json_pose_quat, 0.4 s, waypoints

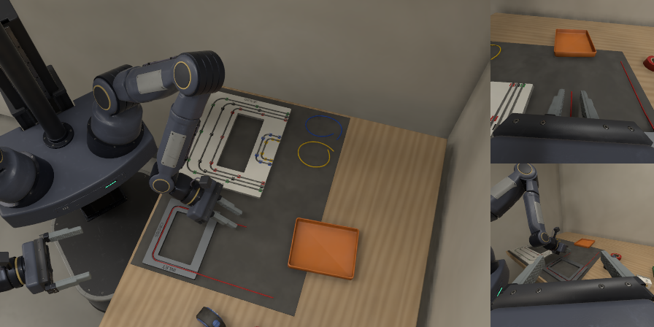R 416 -73 205, 23 97 -7, 97 -23 7, 110. L 466 297 41, 64 50 -58, 61 -79 0, 30. Camera 1001 59 1316, -45 24 -86, 53 84 -4
{"right": {"position": [0.416, -0.073, 0.205], "rotation": [0.405, -0.559, -0.472, -0.549], "gripper": 0.110}, "left": {"position": [0.466, 0.297, 0.041], "rotation": [0.151, -0.840, -0.288, -0.434], "gripper": 0.030}}

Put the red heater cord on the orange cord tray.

{"right": {"rotation": [0.404, -0.559, -0.472, -0.549]}, "left": {"position": [0.464, 0.295, 0.013], "rotation": [0.148, -0.840, -0.290, -0.435]}}
